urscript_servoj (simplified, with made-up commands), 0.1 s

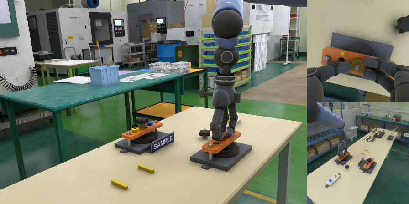R joints 106 36 -118 120 -65 -1 -68, 655 -142 63, 6 4 -100, -50 -86 -7, 28, tips 0 -27 159, 15 22 161, -15 23 160. Torso joints 681. Base. Camera 833 729 417, 5 -97 -25, -100 -3 -6
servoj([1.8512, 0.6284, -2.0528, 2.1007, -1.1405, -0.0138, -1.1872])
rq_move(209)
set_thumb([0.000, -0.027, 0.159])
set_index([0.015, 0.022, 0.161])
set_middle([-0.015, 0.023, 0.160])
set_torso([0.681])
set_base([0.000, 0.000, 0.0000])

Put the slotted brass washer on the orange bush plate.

servoj([1.8531, 0.6285, -2.0511, 2.1019, -1.1418, -0.0104, -1.1897])
rq_move(204)
set_thumb([0.000, -0.029, 0.159])
set_index([0.015, 0.024, 0.161])
set_middle([-0.015, 0.025, 0.161])
set_base([0.000, 0.000, -0.0002])
